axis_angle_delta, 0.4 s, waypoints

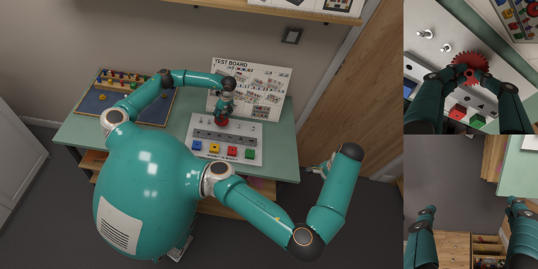R 272 -555 1013, 0 0 -100, 89 46 0, 126, tips 0 -75 146, 12 74 147, -12 74 147. L 513 -64 874, 0 0 -100, 82 -58 0, 11, tips 0 14 145, 12 -14 146, -12 -14 146. Base. Camera -286 -327 1824, 54 25 -80, 49 -87 5

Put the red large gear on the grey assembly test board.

right position: 0.0 0.0 0.0; index: 0.0 0.0 0.0; middle: 0.0 0.0 0.0
left position: 0.0 0.0 -0.6; gripper: 0.0; thumb: 0.0 -1.6 -0.7; index: 0.0 1.2 -0.4; middle: 0.0 1.3 -0.5
